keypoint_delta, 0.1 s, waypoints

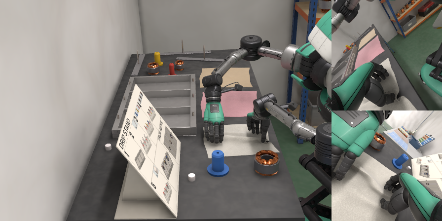R 148 831 1338, 0 100 -1, -5 -1 -100, 30, tips 15 27 123, 21 70 124, 4 75 124, -12 74 122, -28 76 109. L 315 829 1328, -1 100 1, -5 0 -100, 49, tips 15 -14 124, 21 -80 126, 4 -77 126, -13 -77 122, -28 -79 109. Base. Camera 845, -3 46 89, 100 7 0

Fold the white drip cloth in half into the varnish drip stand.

R498504499502501484504500512t501510497i500496499m500497499r500498500l500497500 L499503499502500513501501486t501486498i499507499m500504499r500504500l500504500 B500501501
